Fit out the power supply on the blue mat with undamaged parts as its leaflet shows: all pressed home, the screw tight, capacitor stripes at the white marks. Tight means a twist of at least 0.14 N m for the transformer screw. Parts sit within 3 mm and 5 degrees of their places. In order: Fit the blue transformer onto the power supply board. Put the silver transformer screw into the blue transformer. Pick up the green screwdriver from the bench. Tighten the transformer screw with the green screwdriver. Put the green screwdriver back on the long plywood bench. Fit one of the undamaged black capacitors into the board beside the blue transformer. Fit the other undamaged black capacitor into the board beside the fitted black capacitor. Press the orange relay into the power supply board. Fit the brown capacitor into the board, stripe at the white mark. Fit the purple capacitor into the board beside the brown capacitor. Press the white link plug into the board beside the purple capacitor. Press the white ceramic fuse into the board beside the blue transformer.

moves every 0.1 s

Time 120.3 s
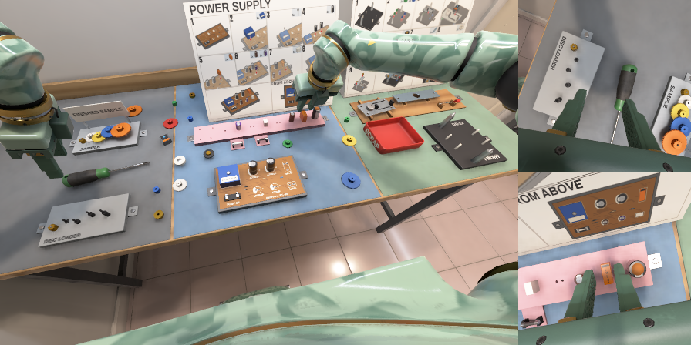C557 R536602375494594534598498522024e597538314 L398583312466593489465499594046e382503261 E488558

hold
R501505499500500500497
R502513499500501500497
R502518499
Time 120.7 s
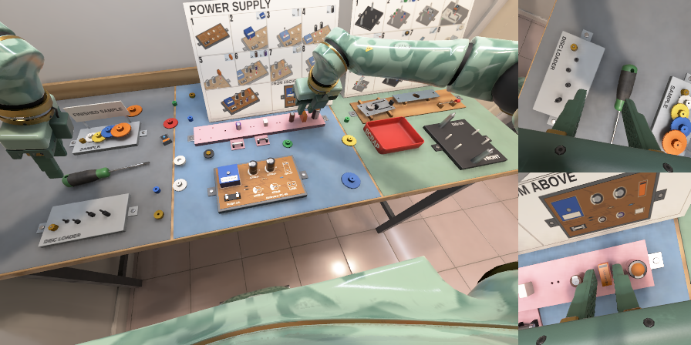C557 R536606375495594534598498521021e597539314 L398583312466593489465499594046e382503261 E488558

R501516500
R500511499
R500504499
hold
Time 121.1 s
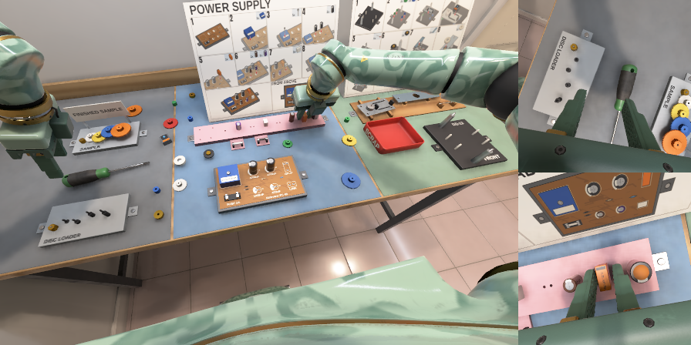C557 R536610375494594534598498521021e597542314 L398583312466593489465499594046e382503261 E488558

hold
R500500500500500500479
hold
hold
hold
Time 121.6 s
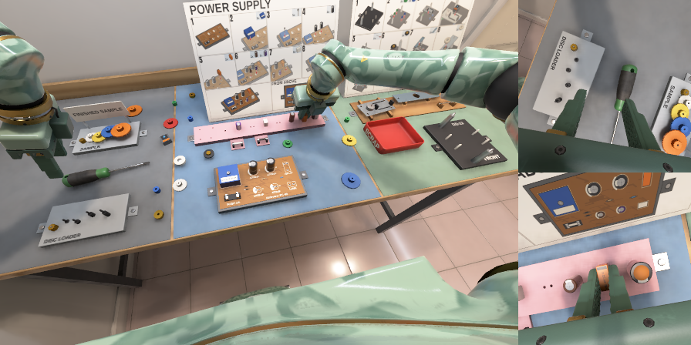C557 R536610375494594534598498521012e597542314 L398583312466593489465499594046e382503261 E488558

R500494499
R500484499
R498473494
R494465485
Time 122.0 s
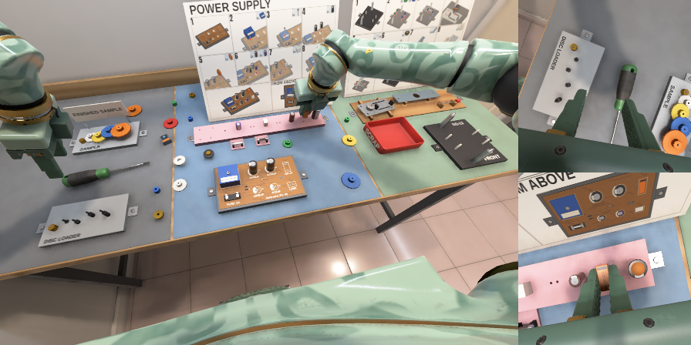C557 R536604374494594534598498521012e598539314 L398583312466593489465499594046e382503261 E488558

R490469472
R486481460
R483492452
R482498449
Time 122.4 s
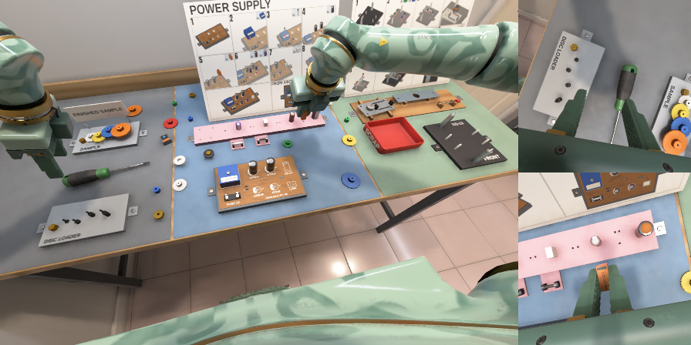C557 R530595358494594535598498521012e600534313 L398583312466593489465499594046e382503261 E488558

R482500449
R482500449499499500500e491496505
R483506452
R485515458
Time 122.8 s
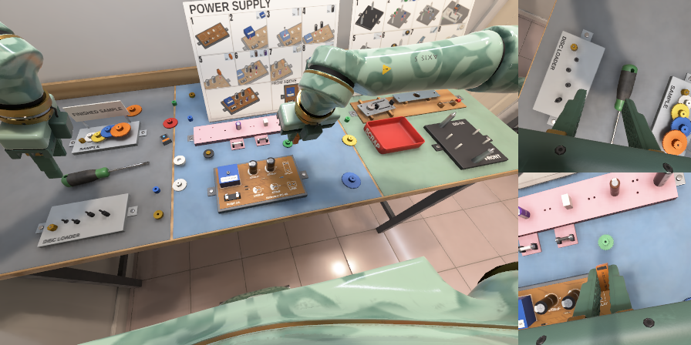C557 R522595337494594534598498522012e598533314 L398583311466593489465499594046e382503261 E488558

R489522469
R494524484
R498519494
R500509498
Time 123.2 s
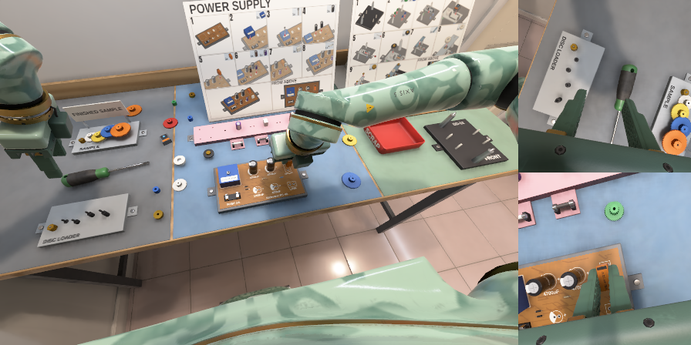C557 R519604328494594534598499522012e594539316 L398583311466593489465499594046e382503261 E488558

hold
hold
hold
R500501500
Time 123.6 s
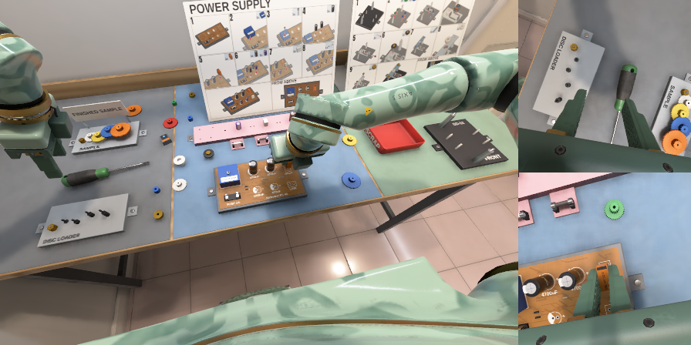C557 R519605328494594534598499522012e594539316 L398583311466593489465499594046e382503261 E488558

R500503500
R501504500
R501505500
R500505500
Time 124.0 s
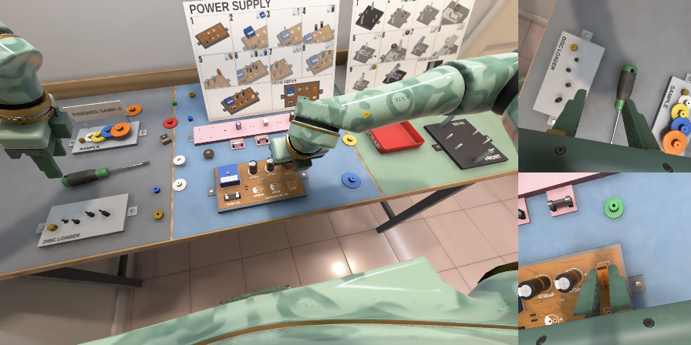C557 R519607328494594534598499522012e594540316 L398583311466593489465499594046e382503261 E488558

R500504500
R500506500
R500507500
R500509500
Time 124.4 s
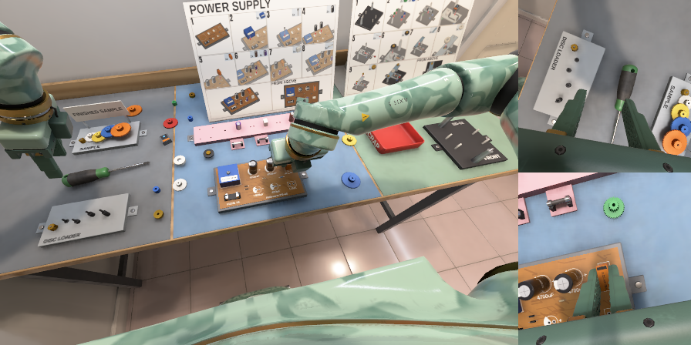C557 R519608329494594535598499522012e594541316 L398583312466593489465499594046e382503261 E488558

R500510500
R500511500
R501512501
R501513501
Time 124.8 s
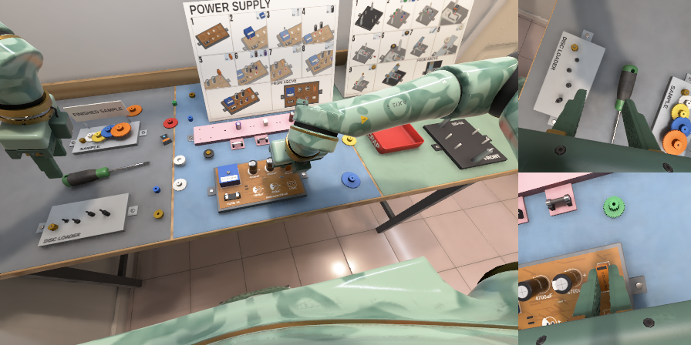C557 R519609329493593535598499522012e594541316 L398583312466593489465498594046e382503262 E488558

R501513501 L500500501
R500514501
R500500501499500500500
hold
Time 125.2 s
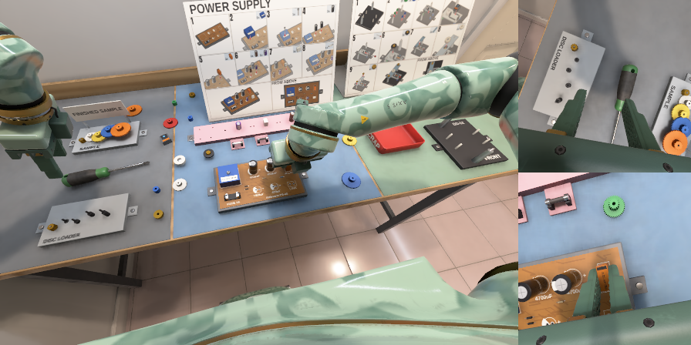C557 R520608328493594534598499522012e594541316 L398583311466593489465499594046e383503261 E488558

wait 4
R500500500
R500499500
hold
hold
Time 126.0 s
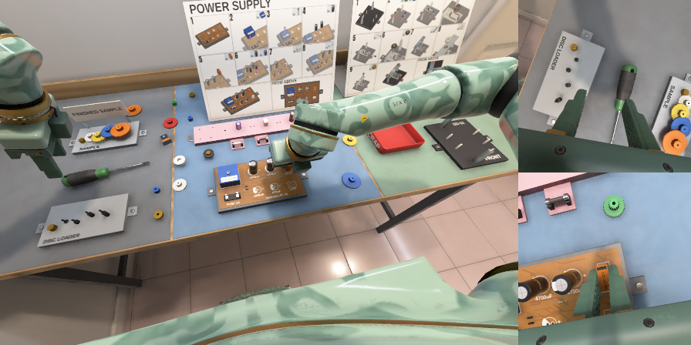C557 R519608328493594534598499522012e594541316 L398583311466593489465499594046e382503261 E488558

R500499500500500500510
R500499500500500500509
hold
hold
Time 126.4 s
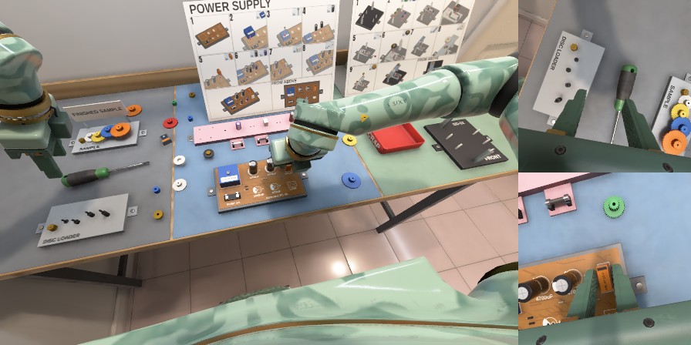C557 R519608328493594534598499522021e594541316 L398583311466593489465499594046e382503261 E488558

R500492500
R500478500
R502472509500502500500
R505474526500504500500
